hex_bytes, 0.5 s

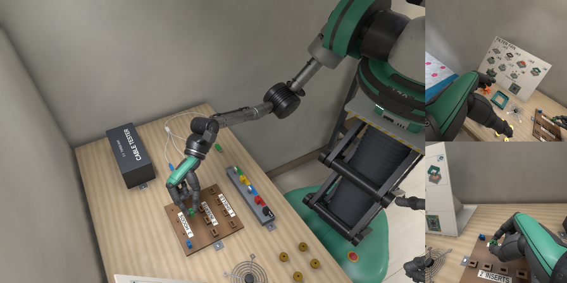R -74 668 390, 27 70 -66, -92 0 -38, 0, tips 15 36 124, 16 55 126, 7 44 65, -10 40 58, -21 40 53. L 307 454 218, -77 60 24, 26 -4 96, 96, tips 15 12 123, 21 -106 124, 4 -106 125, -13 -107 122, -28 -104 102. Base. Camera 737, -2 73 69, 100 2 0

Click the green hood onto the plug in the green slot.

61132B6127FC8207FBFE780080080080080080080180F7E87F880F7F37FD8087F4800800800800800800000800800800800800800800800800800800800800800800800800800
